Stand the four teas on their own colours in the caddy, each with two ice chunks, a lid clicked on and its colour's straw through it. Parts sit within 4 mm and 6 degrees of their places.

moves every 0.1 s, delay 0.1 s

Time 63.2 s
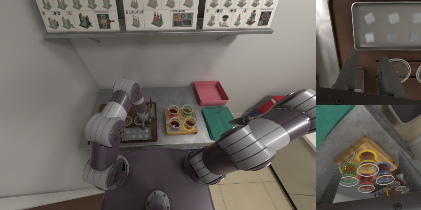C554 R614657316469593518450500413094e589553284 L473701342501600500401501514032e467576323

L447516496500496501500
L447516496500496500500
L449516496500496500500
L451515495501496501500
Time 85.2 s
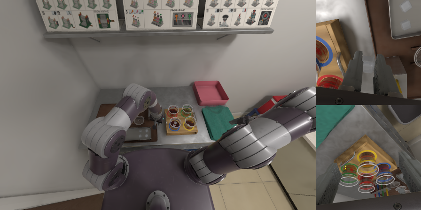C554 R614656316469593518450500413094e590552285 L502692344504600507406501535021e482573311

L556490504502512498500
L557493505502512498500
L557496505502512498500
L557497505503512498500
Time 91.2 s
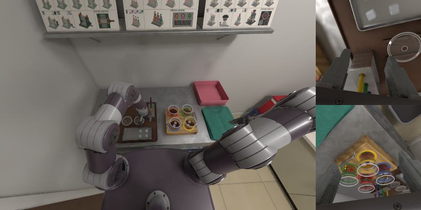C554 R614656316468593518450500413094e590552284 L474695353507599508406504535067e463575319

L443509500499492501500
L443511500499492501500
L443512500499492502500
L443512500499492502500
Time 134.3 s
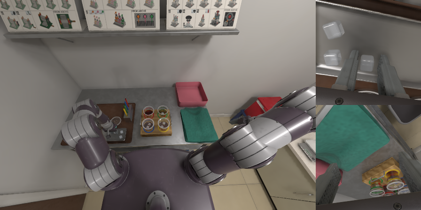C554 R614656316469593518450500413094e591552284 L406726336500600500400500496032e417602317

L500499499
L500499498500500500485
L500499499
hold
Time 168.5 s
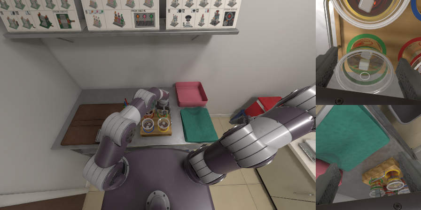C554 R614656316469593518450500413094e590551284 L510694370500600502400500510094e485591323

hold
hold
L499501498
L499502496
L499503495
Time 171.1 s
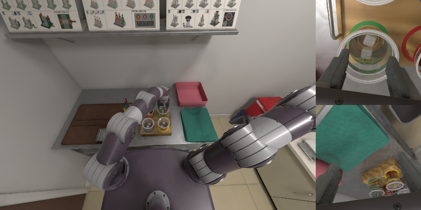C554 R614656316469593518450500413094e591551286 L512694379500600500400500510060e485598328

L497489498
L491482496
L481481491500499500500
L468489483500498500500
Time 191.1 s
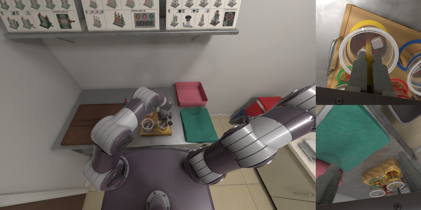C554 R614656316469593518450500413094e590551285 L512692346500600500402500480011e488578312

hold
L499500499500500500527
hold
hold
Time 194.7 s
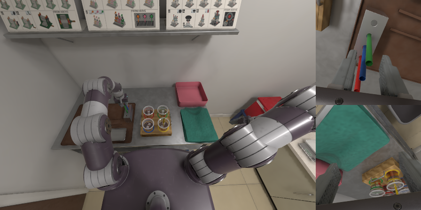C554 R614656316469593518450500413094e591551285 L430682379498600508402500482038e440576324

L499529501
L499523501
L499512500
hold
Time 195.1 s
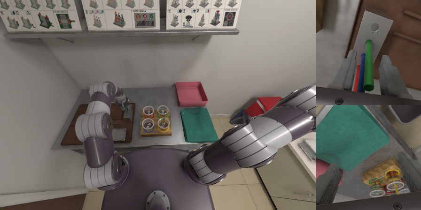C554 R614656316469593518450500413094e591551284 L430694380498600508402500482038e439585328

hold
L499499499500500500472
hold
hold
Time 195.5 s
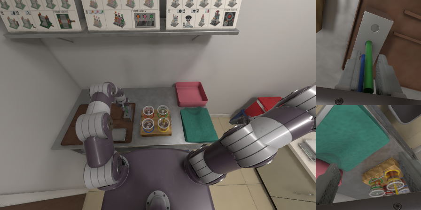C554 R614656316469593518450500413094e591551285 L430694380498600508402500482013e439586328

L500499499500500500497
hold
L499499499
hold
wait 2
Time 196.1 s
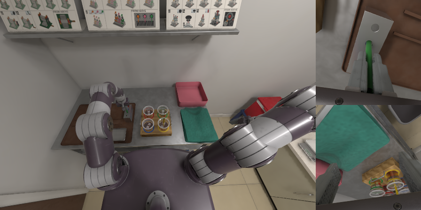C554 R614656316469593518450500413094e591551285 L430694380498600508402500482010e439586328

L499487499
L500474499
L500463498
L500458498
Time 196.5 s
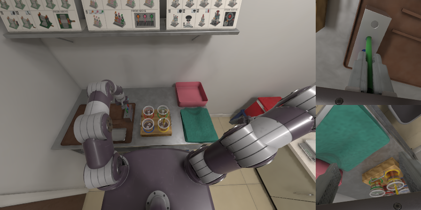C554 R614656316469593518450500413094e591551284 L430687380498600508402500482010e439582327

L499455499
L501456499500501500500
L509460498500502499500
L520464498500504499500
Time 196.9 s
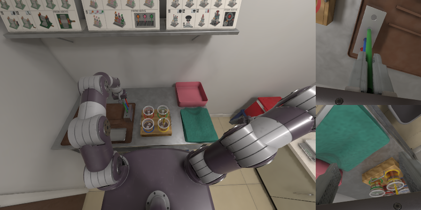C554 R614656316469593518450500413094e591551285 L431669380498600509401500483010e440570321

L533468498501506500500
L543471497501507500500
L548476496501508499500
L550481497500508499500
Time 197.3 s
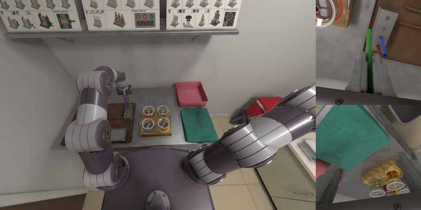C554 R614656316469593518450500413094e591551285 L446656379499599511400500492010e448561316

L552488497500507499500
L552493497501506499500
L553497497501505499500
L553499496501505499500
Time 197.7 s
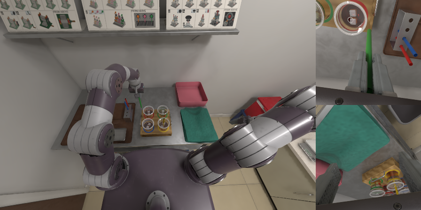C554 R614656316469593518450500413094e591551285 L468651378500599512400500501010e458558313

L554499496501505499500
L554499496501505498500
L554499497501505498500
Re498503499 L552500497500505499500e515504501
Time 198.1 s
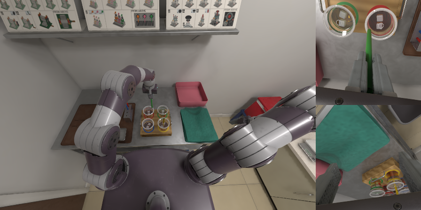C554 R614656316469593518450500413094e591551285 L491651377502599513400501509010e468559313

L545501497500504499500
L536504497501503499500
L523510497501502499500
L511514498
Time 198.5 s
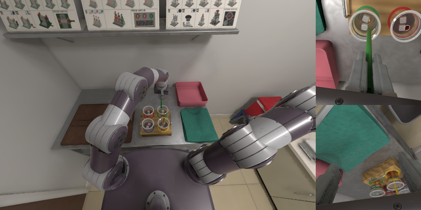C554 R614656316469593518450500413094e590552284 L509652376503599514401501514010e478562313

L503510499
hold
hold
hold
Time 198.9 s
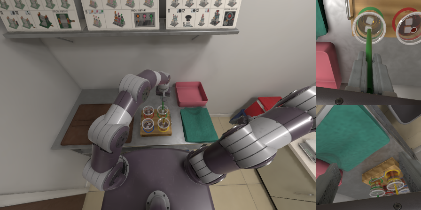C554 R614656316469593518450500413094e590551284 L511656376503599514401502514010e480565314

hold
L499507499
L499515500
L500522501499500500500
L500526502498500501500
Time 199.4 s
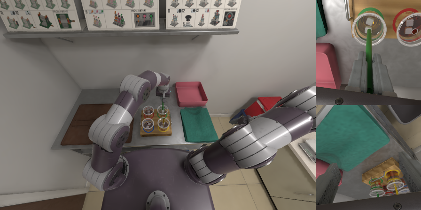C554 R614656316469593518450500413094e590552285 L511659376504599513401502514010e480567316

L500531502
L500535501498500501500
L500536501
L499537500499500500500
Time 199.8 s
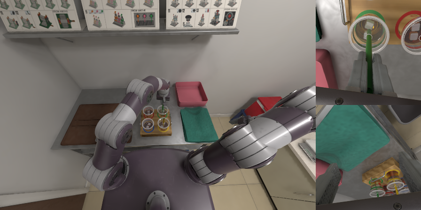C554 R614656316469593518450500413094e590551284 L511672377502599510401500514010e483576320

L499534500
L499531499500500500500
L499524499
L499516499
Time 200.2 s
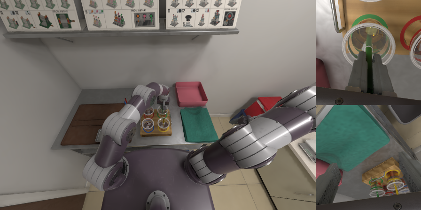C554 R614656316469593518450500413094e590551284 L511688378501600508401500514010e485588324

L499508499
hold
hold
hold
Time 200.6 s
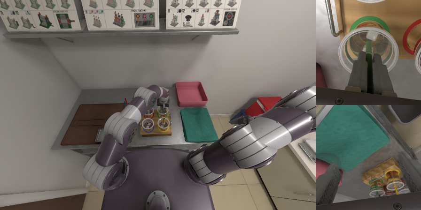C554 R614656316469593518450500413094e590551284 L511692378501600509401500514010e485591325

hold
hold
hold
hold
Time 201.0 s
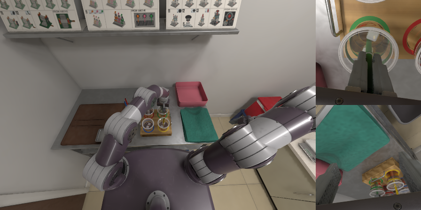C554 R614656316469593518450500413094e590552285 L511692378501600509401500514010e485591325

hold
hold
hold
L499499499
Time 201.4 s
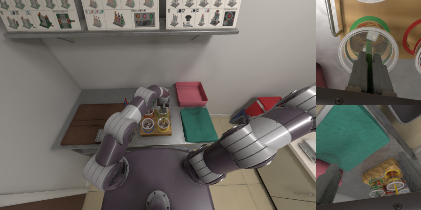C554 R614656316469593518450500413094e590552285 L511692378501600509401500514010e485591325

hold
hold
hold
L499499499500500500527
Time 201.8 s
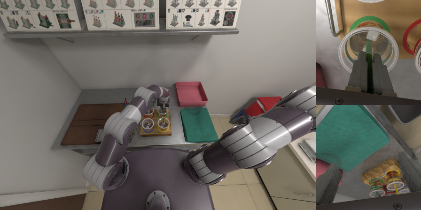C554 R614656316469593518450500413094e590552284 L511692378501600509401500514010e485591325

hold
hold
hold
L499498499
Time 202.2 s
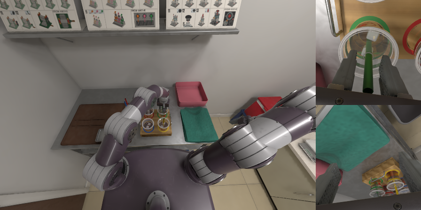C554 R614656316469593518450500413094e590551284 L511692378501600508401500514037e485591325

L499489498
L499477498
L499465498
L498459498
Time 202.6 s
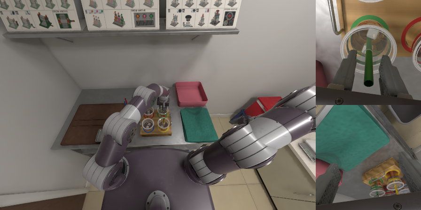C554 R614656316469593518450500413094e590551284 L511687378501600509401500514037e485587324

L490466500
L480479501500498500500
L466491504500496500500
L453498506499495500500
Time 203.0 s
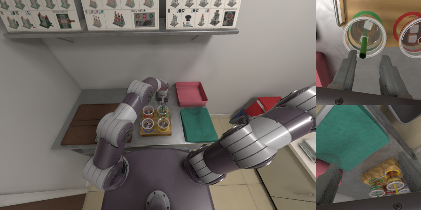C554 R614656316468593518450500413094e590551285 L507674378501600509401500513037e481577322

L446501506499494500500
L444500506500494500500
L443501505500494501500
L443501505500494501500
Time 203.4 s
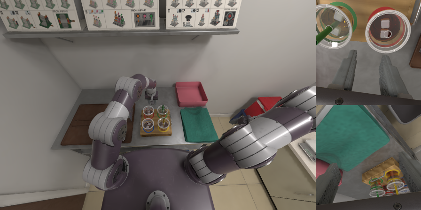C554 R614656316469593518450500413094e590551284 L486674381501600509400501505037e470574323

L444501506500494501500
L443501506500494501500
L442501506500494501500
L443501506500494500500
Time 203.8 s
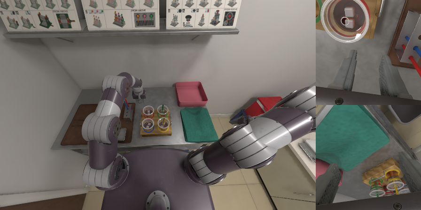C554 R614656316469593518450500413094e590552284 L463675384500600509400500496037e457574326

L443501506500494500500
L445501506501494501500
L454501505501495501500
L466500503500496501500
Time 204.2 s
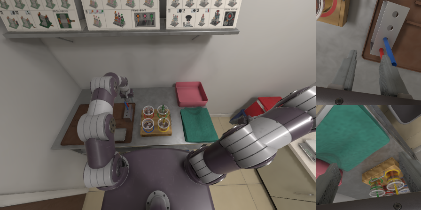C554 R614656316469593518450500413094e590552284 L439676387500600509401501487037e444576327

L480500502500497501500
hold
hold
hold
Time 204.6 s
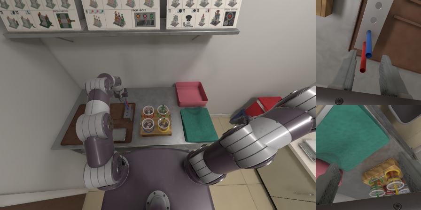C554 R614656316469593518450500413094e591552284 L430676389499600508401500483037e440578328

hold
hold
L499510498
L499521497
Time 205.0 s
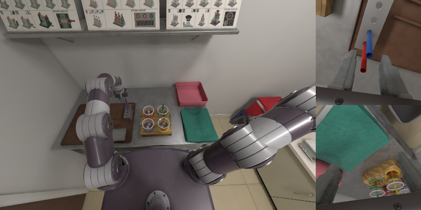C554 R614656316469593518450500413094e590552284 L430676389498600509401500483037e440578328

L498529498
L498532500
L499529501
L499522501
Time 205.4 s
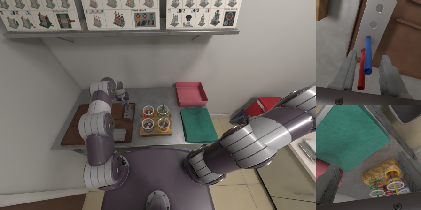C554 R614656316469593518450500413094e590552284 L430687388498600508401500483037e439586331

L499511500
hold
L500499499
L500499499500500500472
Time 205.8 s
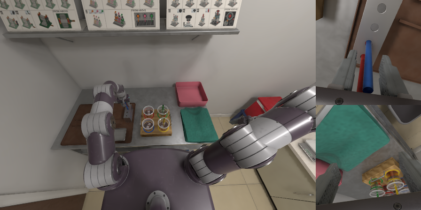C554 R614656316469593518450500413094e590552284 L430694389498600508401500483037e439591332

hold
hold
hold
hold
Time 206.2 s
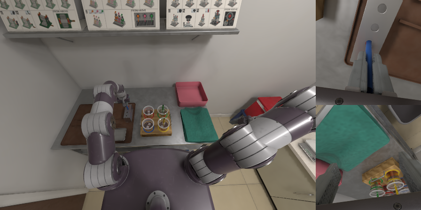C554 R614656316469593518450500413094e590552284 L430694389498600508401500483011e439591332

hold
L499488499
L499475499
L499464499
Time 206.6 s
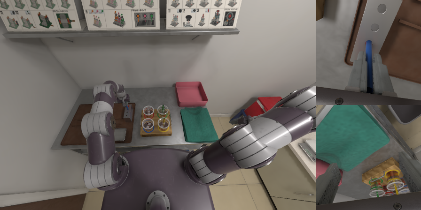C554 R614656316469593518450500413094e590552284 L430692389498600508401500483011e439590332

L499459498
L499456498
L501456497500500499500
L506460492
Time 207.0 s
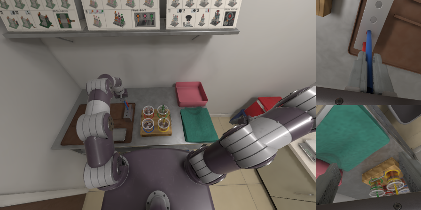C554 R614656316469593518450500413094e590552284 L430675389498600509401500483011e440578328

L513463486
L523468478
L531473471
L535477467
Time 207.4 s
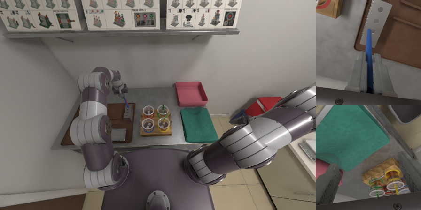C554 R614656316469593518450500413094e591552284 L435660384499600509401500483011e443565320

L536481466
L537486465
L538492465
L539497464
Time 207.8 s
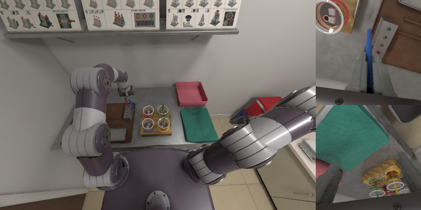C554 R614656316469593518450500413094e590552285 L450652370498600510401500483011e451553309

L539499463
L539500463
L538500464
L533501468
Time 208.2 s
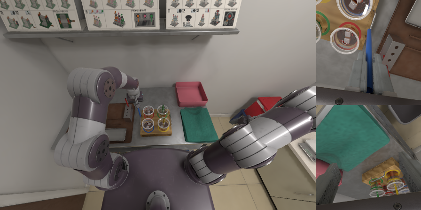C554 R614656316469593518450500413094e590552285 L467651355498600509401500483011e459547299

L526503474
L516510484
L508516492
L502512497
